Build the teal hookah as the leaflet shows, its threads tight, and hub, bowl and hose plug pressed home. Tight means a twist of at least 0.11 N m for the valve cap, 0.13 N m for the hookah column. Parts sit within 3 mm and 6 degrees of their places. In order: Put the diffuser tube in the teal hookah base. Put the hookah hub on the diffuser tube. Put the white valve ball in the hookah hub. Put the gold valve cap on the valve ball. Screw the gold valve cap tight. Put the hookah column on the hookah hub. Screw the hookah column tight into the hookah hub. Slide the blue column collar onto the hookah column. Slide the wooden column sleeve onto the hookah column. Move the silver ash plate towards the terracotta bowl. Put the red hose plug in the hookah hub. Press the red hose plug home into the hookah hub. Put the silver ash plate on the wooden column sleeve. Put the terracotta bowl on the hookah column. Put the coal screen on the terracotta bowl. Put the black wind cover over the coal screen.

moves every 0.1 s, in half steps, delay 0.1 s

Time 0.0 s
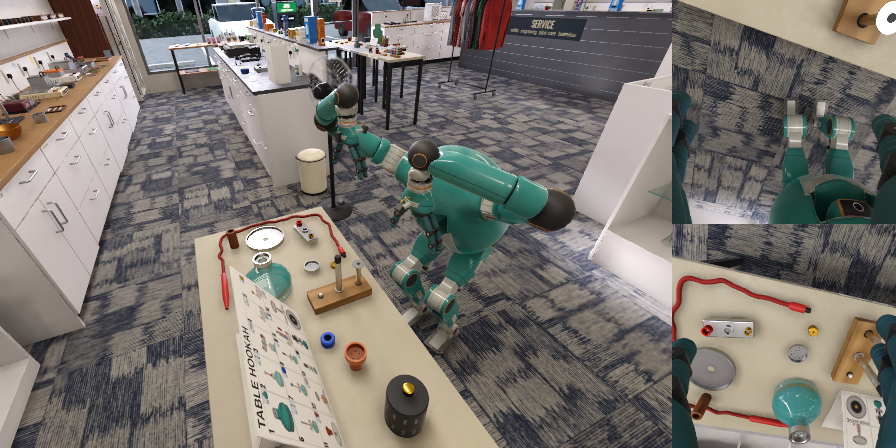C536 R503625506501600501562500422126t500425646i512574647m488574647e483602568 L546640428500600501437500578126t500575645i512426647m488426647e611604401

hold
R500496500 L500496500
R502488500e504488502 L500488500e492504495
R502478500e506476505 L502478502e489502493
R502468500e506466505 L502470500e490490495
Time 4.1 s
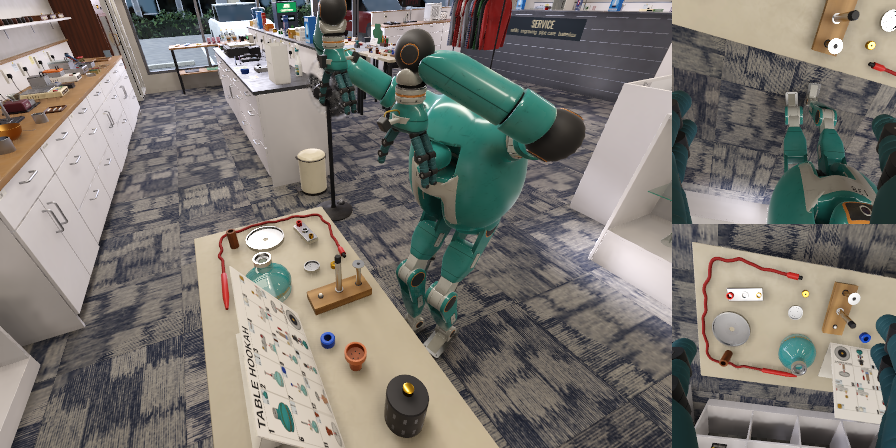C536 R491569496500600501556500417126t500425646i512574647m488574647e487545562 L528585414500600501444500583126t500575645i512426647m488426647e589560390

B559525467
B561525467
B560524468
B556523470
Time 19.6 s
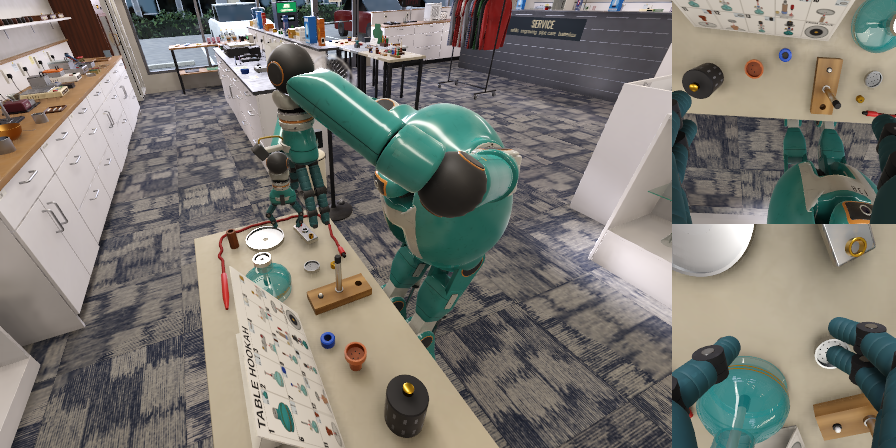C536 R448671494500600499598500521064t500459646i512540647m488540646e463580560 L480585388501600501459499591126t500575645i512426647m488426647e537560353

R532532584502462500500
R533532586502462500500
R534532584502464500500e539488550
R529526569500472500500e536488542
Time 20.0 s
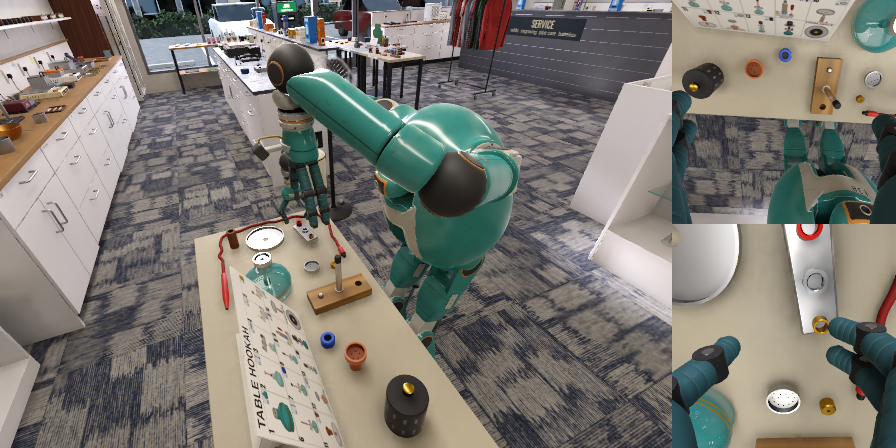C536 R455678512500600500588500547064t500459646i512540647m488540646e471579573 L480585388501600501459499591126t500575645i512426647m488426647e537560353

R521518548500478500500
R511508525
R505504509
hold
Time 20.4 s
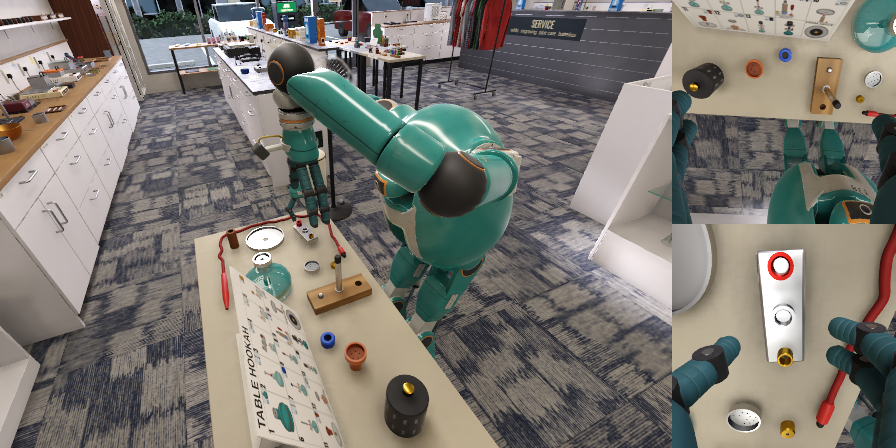C536 R458681519500600500583500555064t500459646i512540647m488540646e475578577 L480585388501600501459500591126t500575645i512426647m488426647e537560353

hold
R500520498
R500542498
R500558498
R498564498502502502500
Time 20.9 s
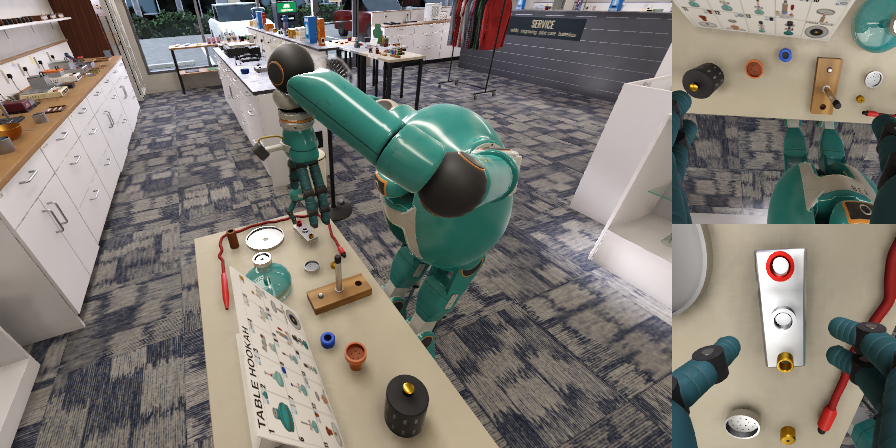C536 R458687519500600500584500555064t500459646i512540647m488540646e472582574 L480585388501600501459500591126t500575645i512426647m488426647e537560353

R500560500
R502550500
R500536500
R500526500
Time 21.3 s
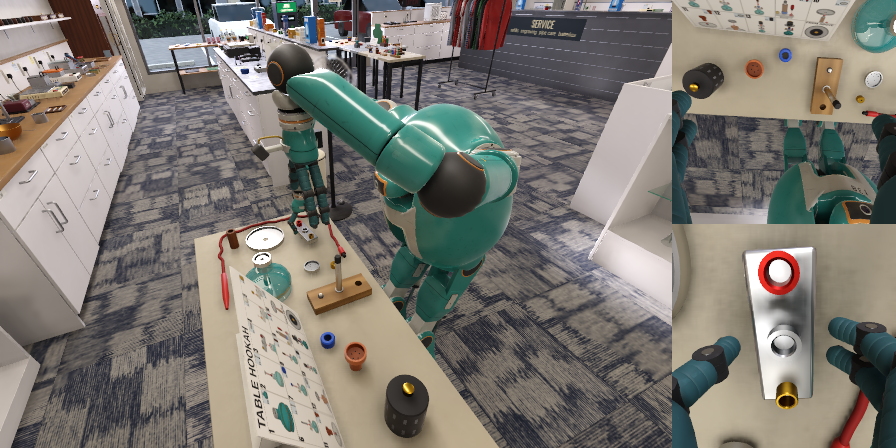C536 R458699519500600501584500554064t500459646i512540647m488540646e469589571 L480585388501600501460500591126t500575645i512426647m488426647e537560353

R500514500
hold
hold
Rt500504500i500496500m500496500
Rt500505500i500495500m500495500
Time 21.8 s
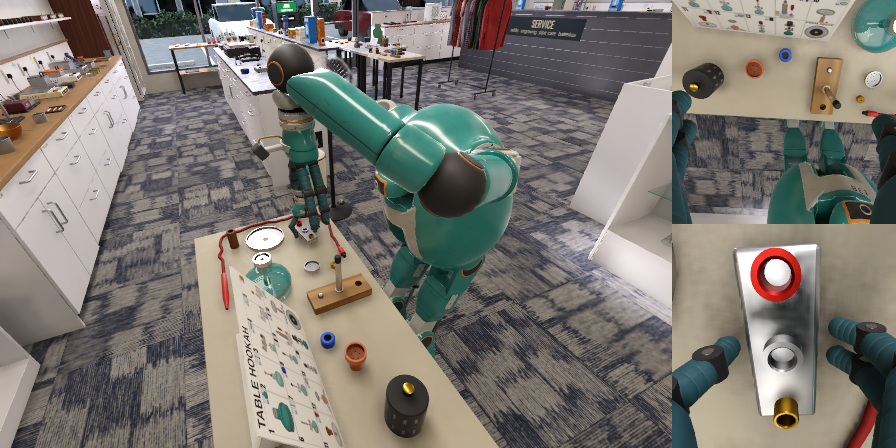C536 R458701519499600501584500554064t500459646i512540647m488540646e468590570 L480585388501600501459500591126t500575645i512426647m488426647e537560353

Rt500505500i500495500m500495500
Rt500505500i500495500m500495500
Rt500505500i500495500m500495500
Rt500505500i500495500m500495500
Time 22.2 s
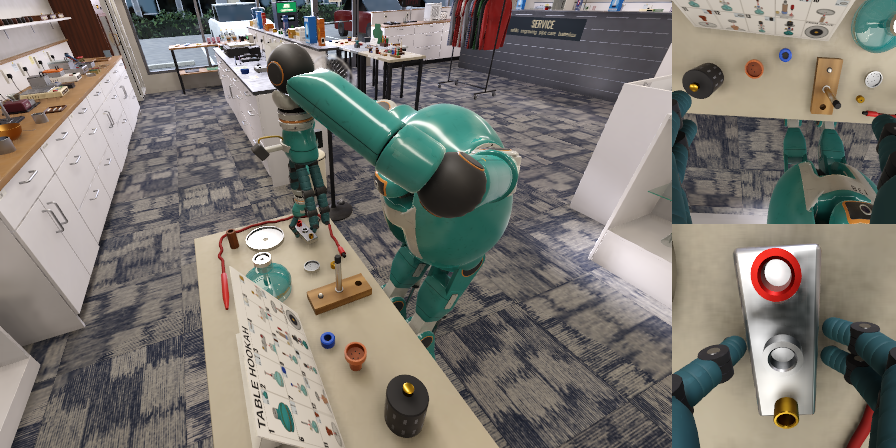C536 R458701519499600501584500554052t500465646i512534647m488534647e468590571 L480585388501600501459500591126t500575645i512426647m488426647e537560353

Rt500505500i500495500m500495500
Rt500500499i500495500m500495500
Rt500508498i500494499m500495499
Rt500523493i500484496m500484496
Rt500537485i500475491m500475491
Rt500539483i500472490m500472490
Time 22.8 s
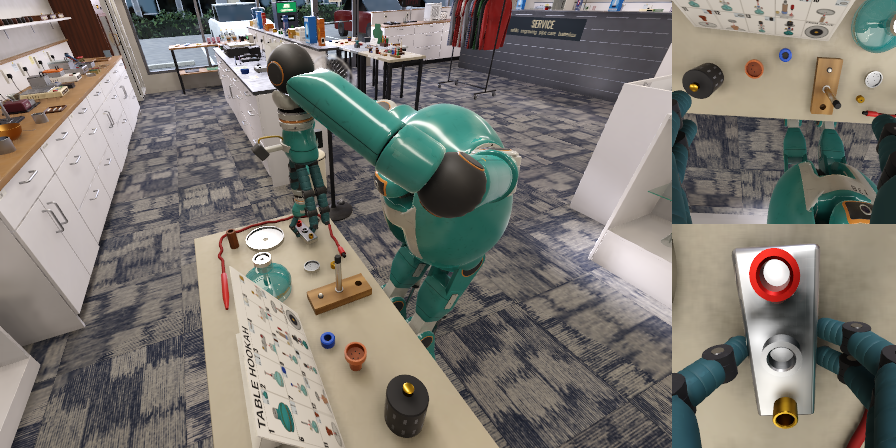C536 R458701519499600501584500554044t500469645i512530646m488530646e468590570 L480585388501600501459500591126t500575645i512426647m488426647e537560353

Rt500539483i500470490m500470490
Rt500538483
Ri500470489
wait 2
R500480500
R499458494
R495442469498504500500
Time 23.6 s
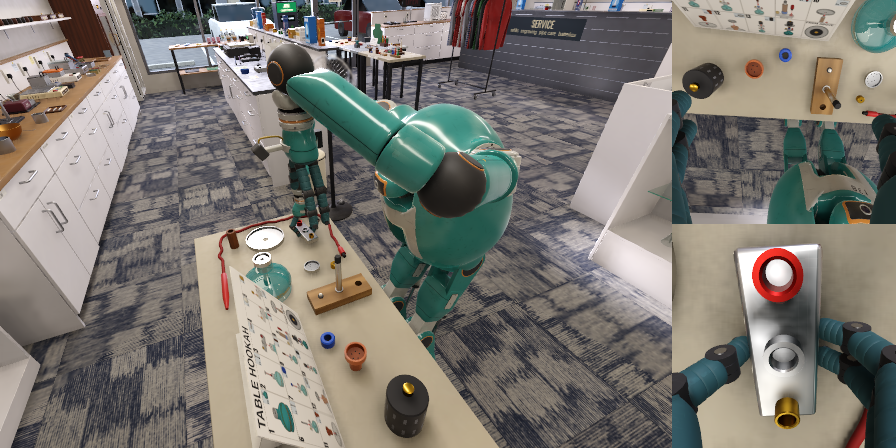C536 R458699519499600501584500554043t500469645i512530646m488530646e469588572 L480585388501600501459500591126t500575645i512426647m488426647e537560353

R494436445500508500500
R490436425500508500500
R487440414500508500500e469484451
R487444410500508500500e464486438
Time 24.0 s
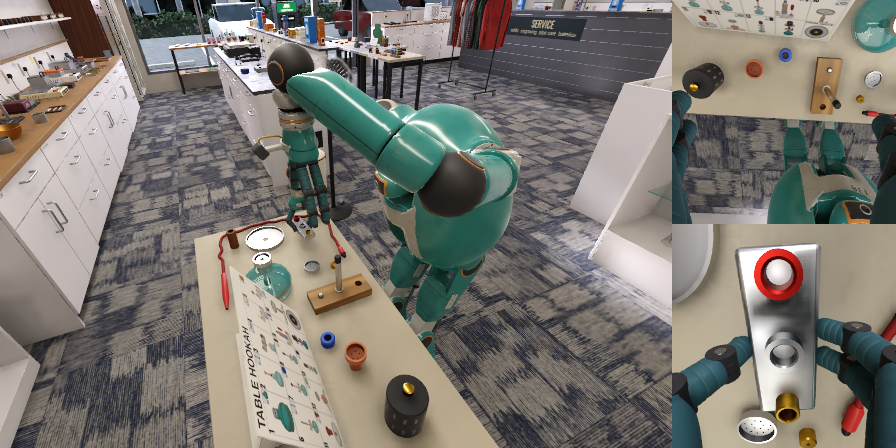C536 R456686506499600500587500550043t500469645i512530646m488530646e465584565 L480585388501600501459500591126t500575645i512426647m488426647e537560353

R487444408500508500500e466488438
R489448408498508498500e468492436
R485446406498506500500e471488431
R485450408500506500500e473488427
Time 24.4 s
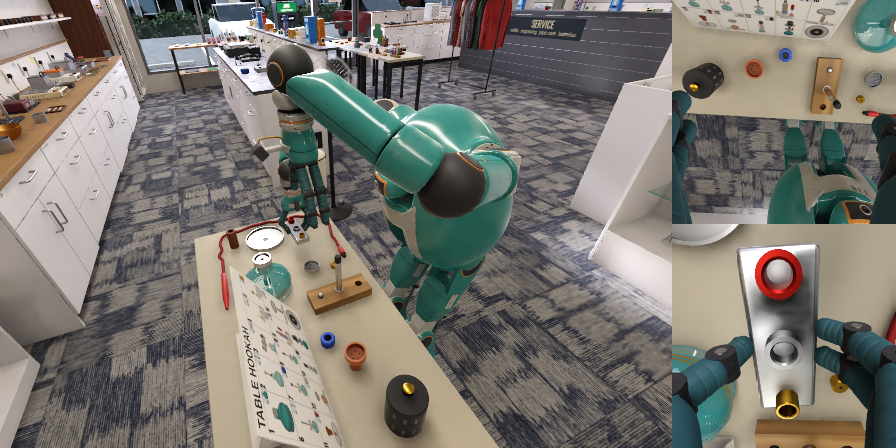C536 R454674486500600500589500545043t500469645i512530646m488530646e458582551 L480585388501600501459500591126t500575645i512426647m488426647e537560353

R485450406e478488423
R487452406500504500500e482490422
R488452404498504500500e486488420
R487454408498504500500
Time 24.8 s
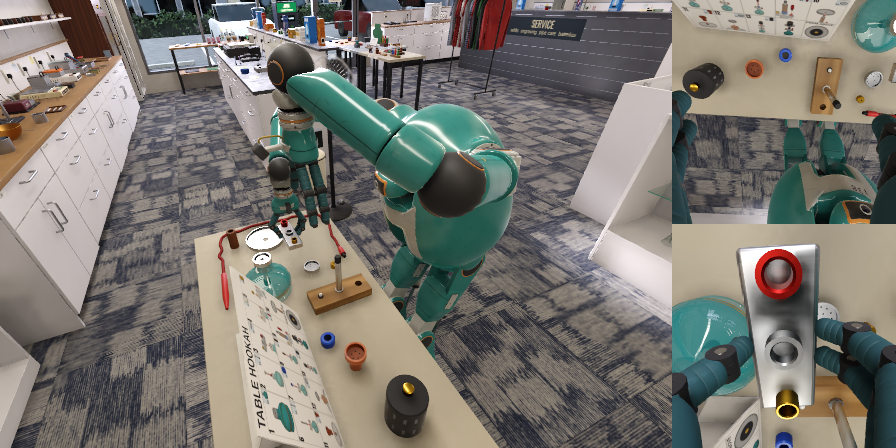C536 R451664466500600500591500542043t500469645i512530646m488530646e454579534 L480585388501600501460500591126t500575645i512426647m488426647e537560353

R489456414
R491466433500502502500
R493476451
R496488476
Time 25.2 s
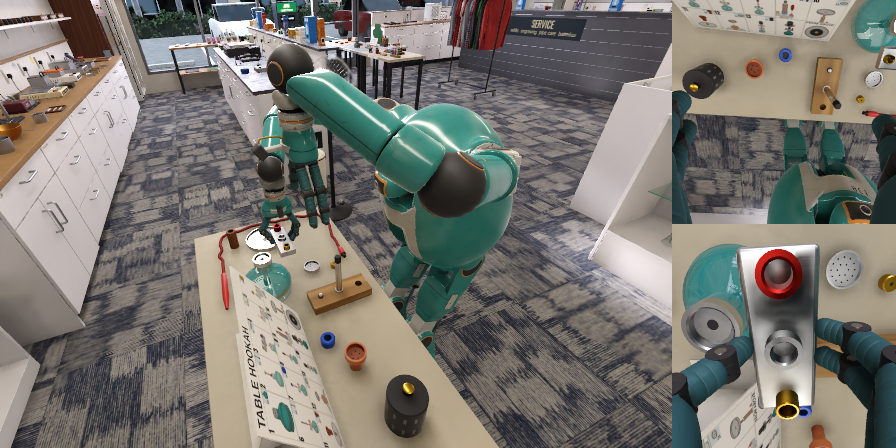C536 R449656450500600500592500540043t500469645i512530646m488530646e453578521 L480585388501600501459500591126t500575645i512426647m488426647e537560353

hold
hold
hold
R500498500
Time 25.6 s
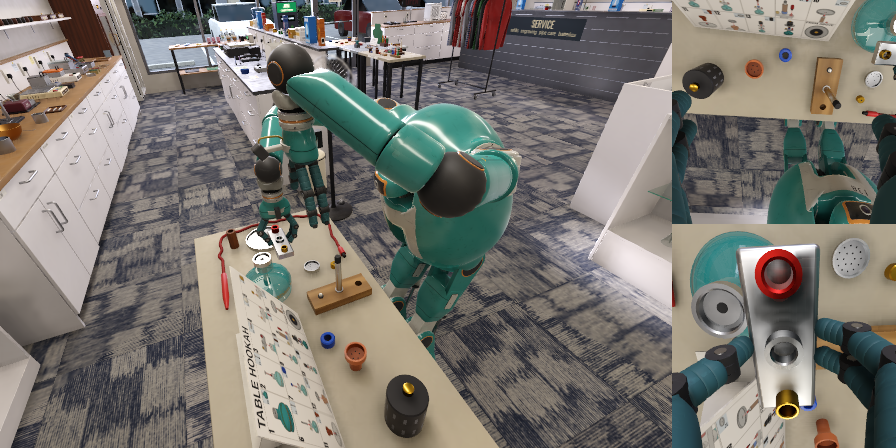C536 R448655448499600500592501540043t500469645i512530646m488530646e453578520 L480585388501600501460500591126t500575645i512426647m488426647e537560353

R490498497
R471498491
R451502487
R438508482498502500500
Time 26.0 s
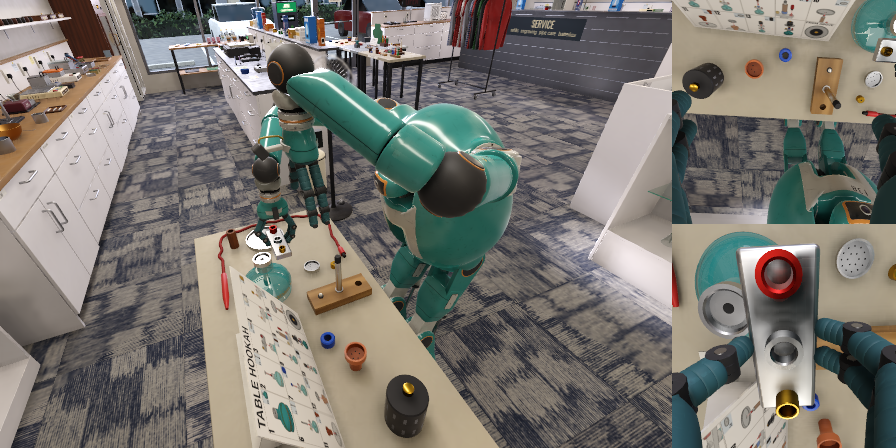C536 R444655446499600500592501540043t500469645i512530646m488530646e453579518 L480585388501600501459500591126t500575645i512426647m488426647e537560353

R444514482498502502500e500514476
R459520488498500502500e500512480
R475522493
R488522497
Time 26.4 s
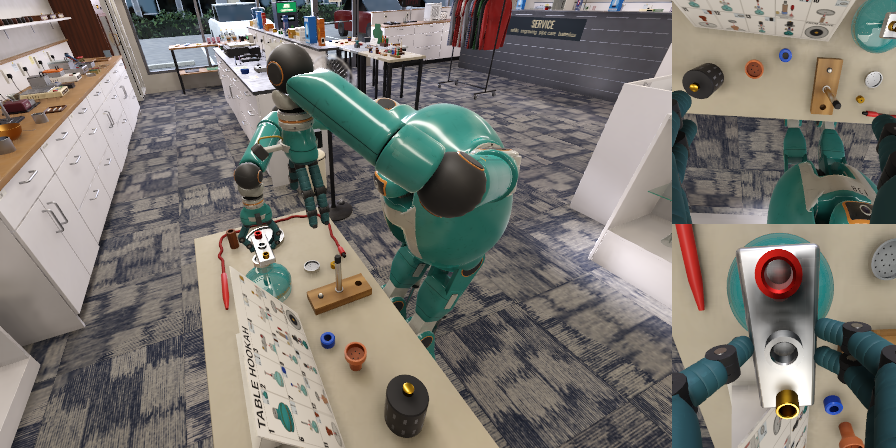C536 R434659443499600499592501540043t500469645i512530646m488530646e453583513 L480585388501600501459500591126t500575645i512426647m488426647e537560353

R496520498
R500522500500500502500
R500522500
R500524498
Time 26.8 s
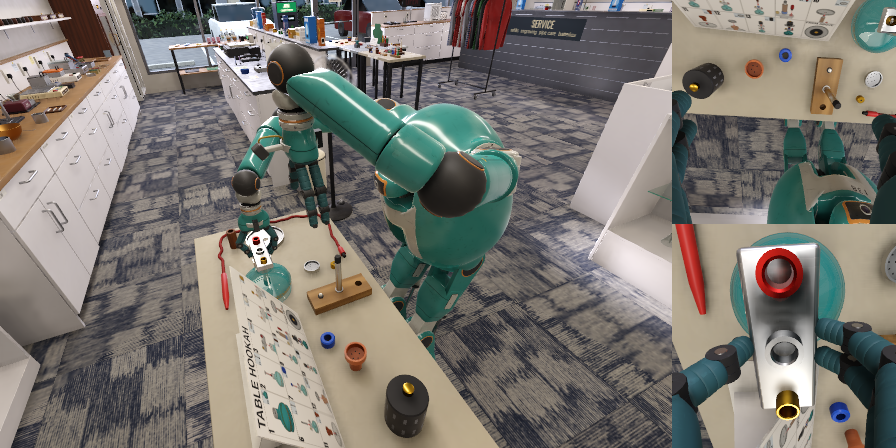C536 R433663443498600498592502540043t500470645i512530646m488530646e453585513 L480585388500600501460500591126t500575645i512426647m488426647e537560353

R500532498t500536485m500469489
R500540498t500537484i500470490m500470490
R500538498
hold
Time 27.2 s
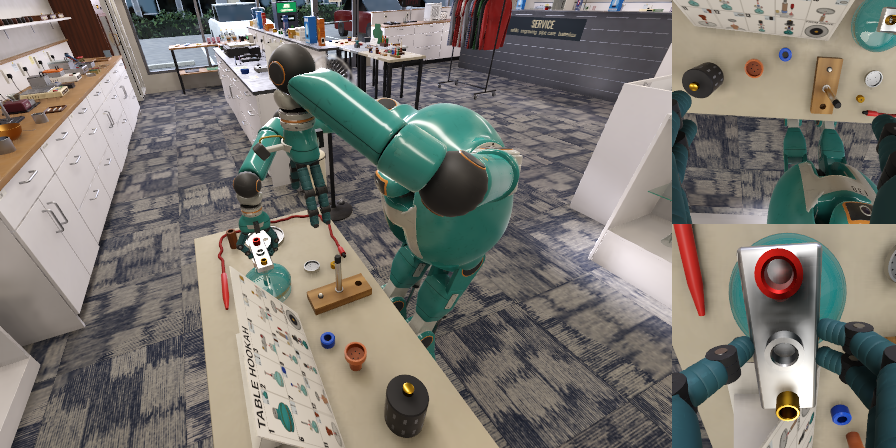C536 R432664443499600498592502540043t500470644i512530645m488530645e453586513 L481585388501600501460500591126t500575645i512426647m488426647e537560353

hold
hold
hold
R502524498
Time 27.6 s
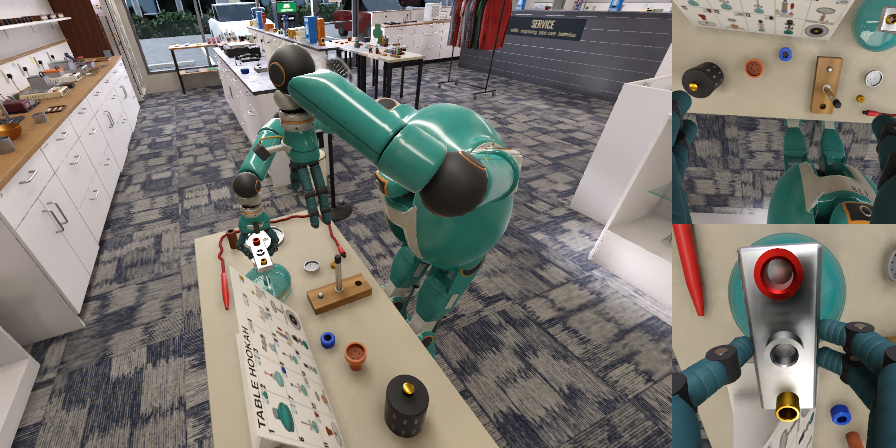C536 R432665443499600498592502540043t500470644i512530645m488530645e453586512 L481585388501600501460500591126t500575645i512426647m488426647e537560353

R502514498
R502504498
R502496498
R502494498
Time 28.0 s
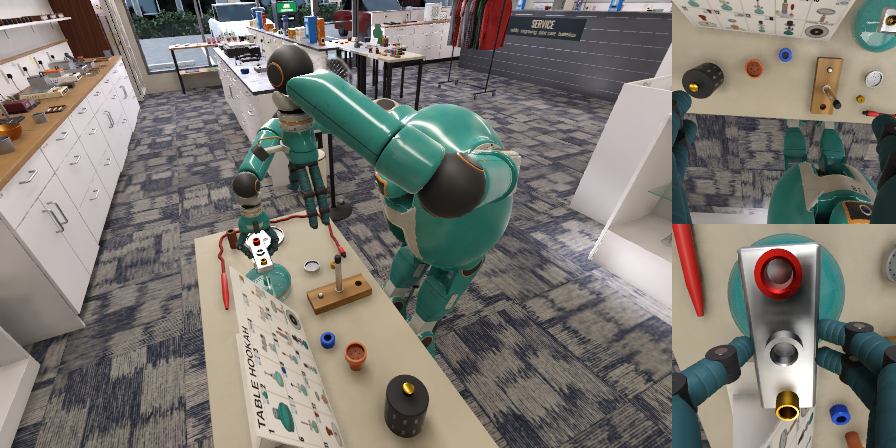C536 R432664443499600499592501540043t500470645i512530645m488530645e453586513 L480585388501600501459500591126t500575645i512426647m488426647e537560353

hold
hold
hold
R500498498t500529489i500477494m500477494
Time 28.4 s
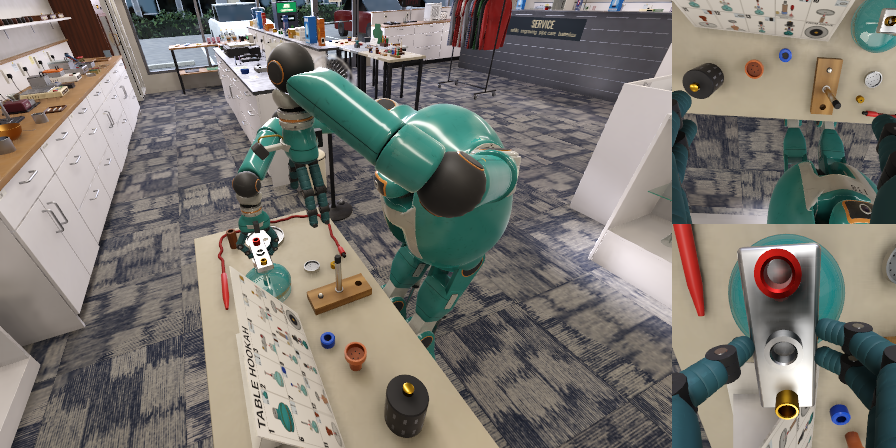C536 R433664443499600499592502540043t500470645i512530646m488530646e453586513 L480585388500600501459500591126t500575645i512426647m488426647e537560353

Rt500511498i500492499m500492499
Rt500499500i500501500m500501500
Rt500498500i500502500m500502500
Rt500497500i500503500m500503500
Rt500496500i500503500m500503500
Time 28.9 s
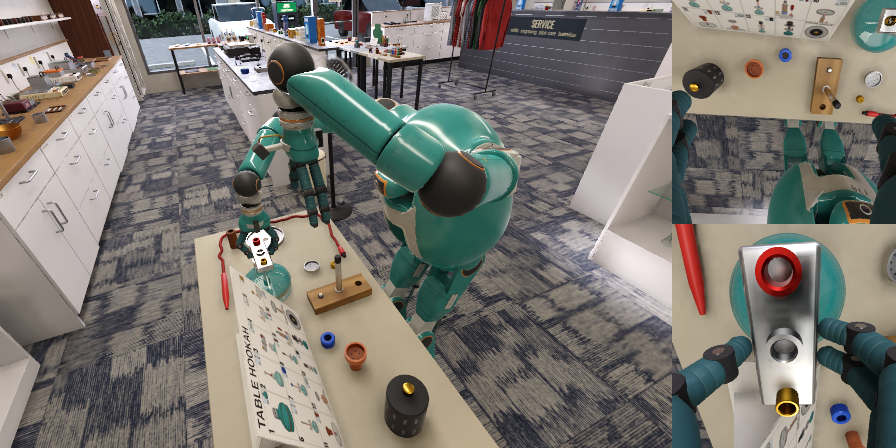C536 R433663443498600498592502540049t500467645i512533646m488533646e453585513 L480585388500600501459500591126t500575645i512426647m488426647e537560353

Rt500494500i500505500m500505500
hold
hold
hold
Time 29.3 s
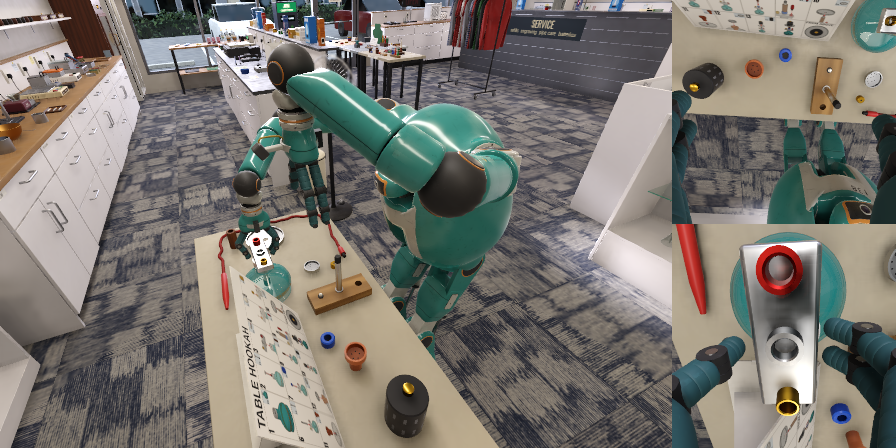C536 R433663443498600498592502540059t500461645i512538646m488538646e453586513 L480585388501600501459500591126t500575645i512426647m488426647e537560353

hold
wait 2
R502480500e500482502
R502458498t500504500i500496500m500496500e502470502
R509442491500508500500t500512500i500488500m500488500
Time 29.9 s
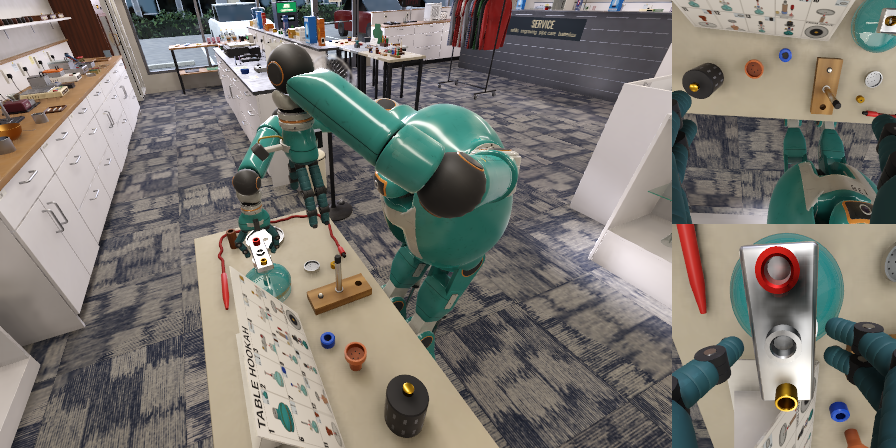C536 R433659443498600498592502540058t500462645i512537646m488537646e453582513 L480585388501600501459500591126t500575645i512426647m488426647e537560353

R520440478500514498500
R544452458500522498500t500511500i500488500m500488500
R566470442500526498500t500503500i500498500m500498500
R580498442500528498500t500514496i500489497m500489497e509488451
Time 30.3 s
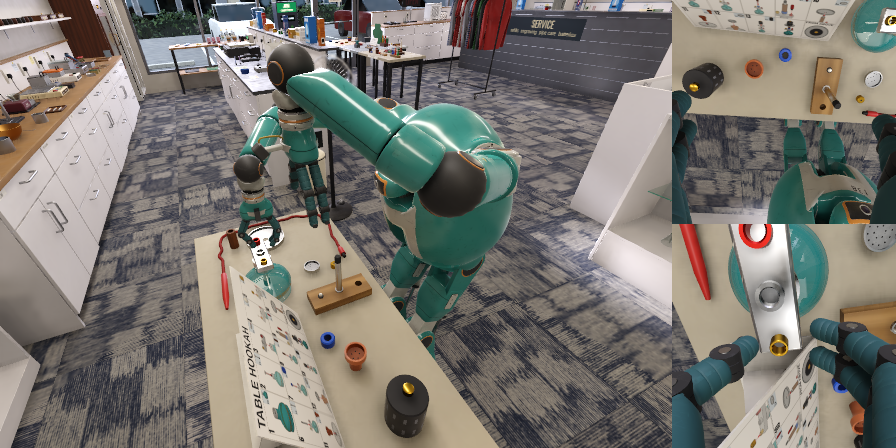C536 R442649435499600499597501526033t500474645i512525646m488525646e455577508 L480585388501600501459500591126t500575645i512426647m488426647e537560353

R585524450500530500500t500504500i500496500m500496500
R586548467500530500500t500503501
R583560476500530498500t500502500i500498500m500498500
R578572488500532498500t500516494i500487496m500487496
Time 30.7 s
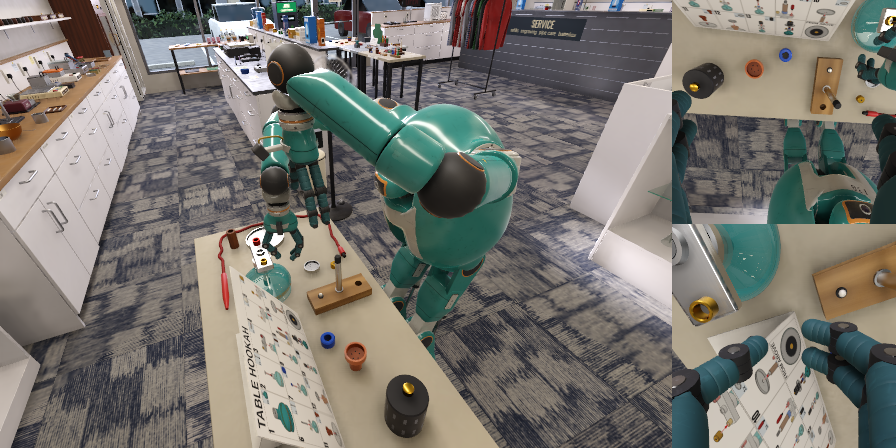C536 R460657427499600500600501504024t500480645i512521646m488521646e456579499 L480585388501600501459500591126t500575645i512426647m488426647e537560353

R571578493500532498500t500504499i500497499m500497499e507534475
R564582501500530498500t500509497i500493498m500493498e506536479
R556578506500528498500t500490504i500507503m500507503e506538482
R543566508500522498500
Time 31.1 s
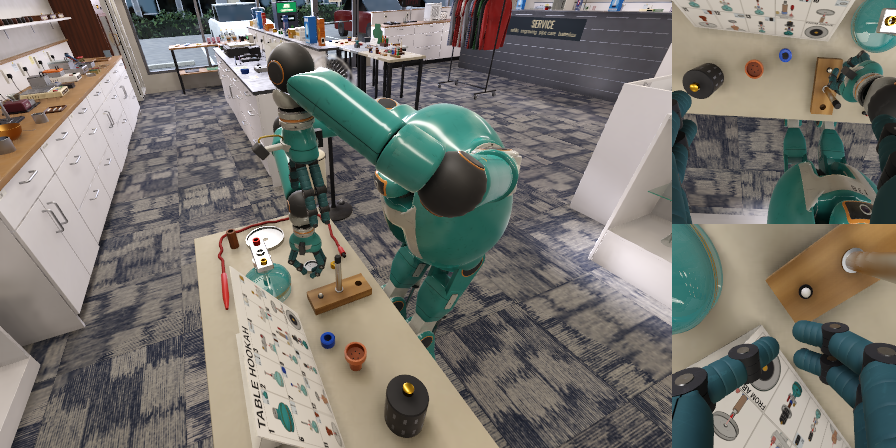C536 R474675427500600500598500482009t500488642i512514644m488514644e458587494 L480585388501600501459500591126t500575645i512426647m488426647e537560353

R527544507498516500500
R514524503
R504508500500502500500i500501500m500501500
hold
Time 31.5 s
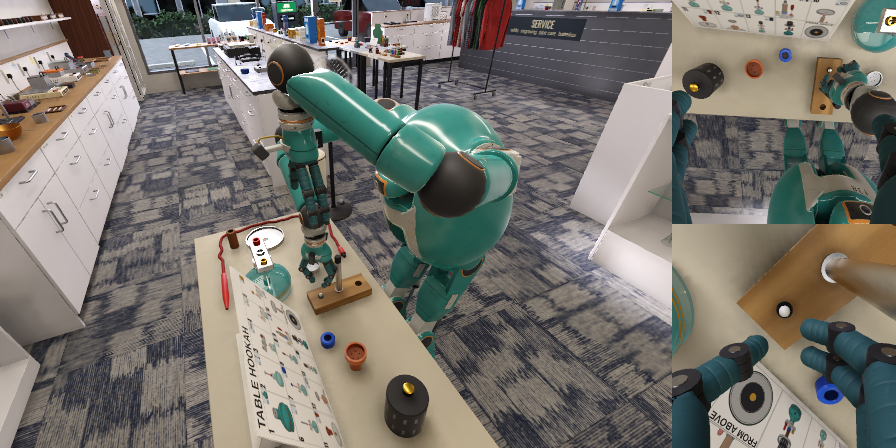C536 R478681428500600500597500474023t500479645i512520647m488520647e458591493 L480585388501600501459500591126t500575645i512426647m488426647e537560353

hold
R500522500
R500546500
R500558500
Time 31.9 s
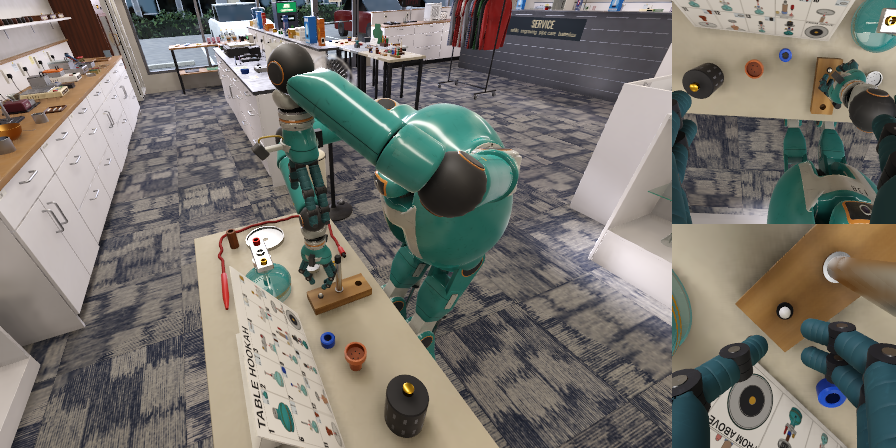C536 R478685428500600500597500475024t500479645i512520647m488520646e459594492 L480585388501600501459500591126t500575645i512426647m488426647e537560353

R498554500
R500544500
R500532500
R500516500
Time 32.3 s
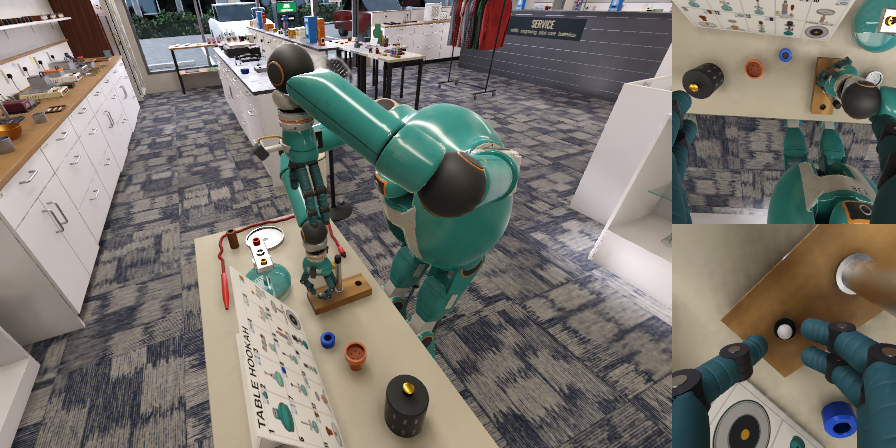C536 R478695428500600500597500474024t500479645i512520647m488520646e460601491 L480585388501600501459500591126t500575645i512426647m488426647e537560353

hold
R500500500
Rt500504500i500496500m500496500
Rt500505500i500495500m500495500
hold
Rt500505500i500495500m500495500
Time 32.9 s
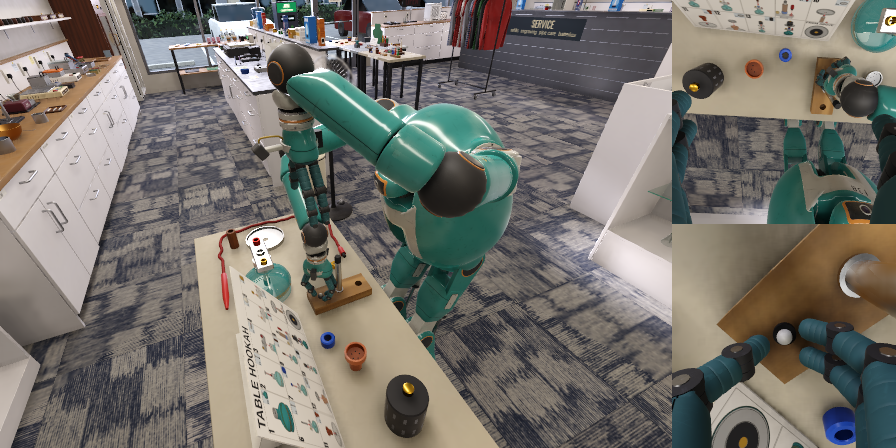C536 R478696428500600500597500474017t500483645i512517647m488517647e460601491 L480585388501600501459500591126t500575645i512426647m488426647e537560353

Rt500505500i500495500m500495500
Ri500495500m500495500
Rt500505500i500495500m500495500
Rt500505500i500495500m500495500
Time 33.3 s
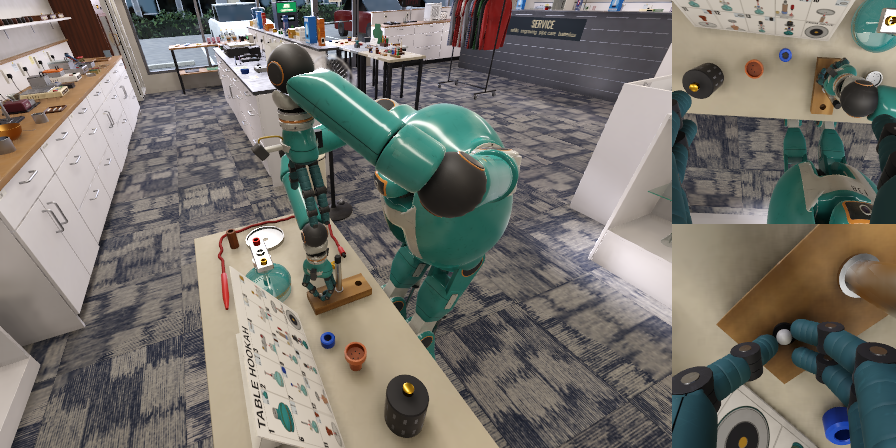C536 R478696428500600500597500475007t500488645i512512647m488512647e460601491 L480585388501600501459500591126t500575645i512426647m488426647e537560353

Rt500499500i500495500m500495500
Rt500499500i500500499m500495500
Rt500503499i500497499m500499500
Rt500505499
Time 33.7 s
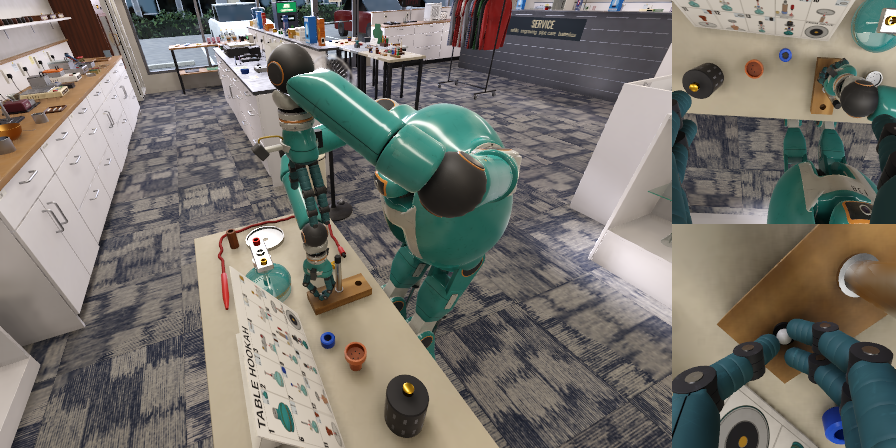C536 R478695428500600500597500475003t500488646i512510647m488506647e460601491 L480585388501600501459500591126t500575645i512426647m488426647e537560353

Rm500501499
Ri500497499
hold
hold
